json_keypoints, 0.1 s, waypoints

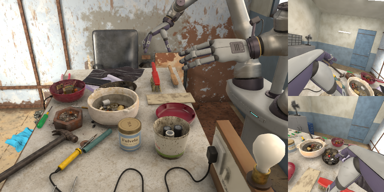R 495 -311 215, 8 44 -89, 98 -19 -1, 106, tips 16 -12 136, 28 115 137, 6 116 138, -18 116 134. L 531 212 354, 45 -67 -59, -89 -32 -31, 106, tips 17 12 136, 28 -115 137, 5 -116 138, -18 -116 134. Camera 882 884 628, -22 -85 -48, -97 25 0
{"right": {"points": [484.9, -364.5, 322.5, 433.0, -299.4, 215.6, 556.3, -323.4, 215.0], "thumb": [16.4, -12.2, 135.7], "index": [28.4, 114.7, 137.3], "middle": [5.5, 115.8, 137.8], "ring": [-17.6, 115.8, 133.9]}, "left": {"points": [476.9, 292.7, 424.9, 474.3, 191.3, 335.1, 586.7, 232.1, 373.7], "thumb": [16.6, 12.1, 135.7], "index": [28.4, -114.9, 137.3], "middle": [5.5, -115.6, 137.8], "ring": [-17.6, -116.0, 133.8]}}

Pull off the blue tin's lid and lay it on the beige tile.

{"right": {"points": [517.6, -358.7, 305.8, 481.4, -292.0, 193.6, 601.9, -325.5, 205.2], "thumb": [16.4, -12.1, 135.7]}, "left": {"points": [527.3, 269.9, 416.6, 505.8, 180.9, 316.9, 624.2, 198.3, 354.9]}}
